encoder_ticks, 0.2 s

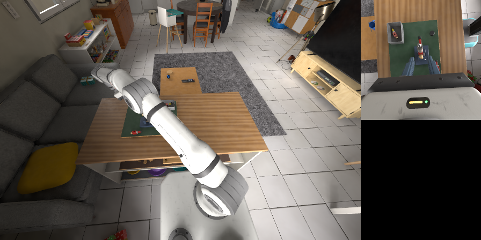R joints -41 62 46 -21 93 -45, 609 376 1010, -1 -50 -87, -100 2 0, 34. Torso joints 556. Base. Camera -2 143 1580, 60 -6 -80, -9 -100 0
1577,2753,2570,1803,3106,1538,34,556,0,0,2048

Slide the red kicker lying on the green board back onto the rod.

1560,2766,2549,1807,3118,1545,34,556,0,0,2048
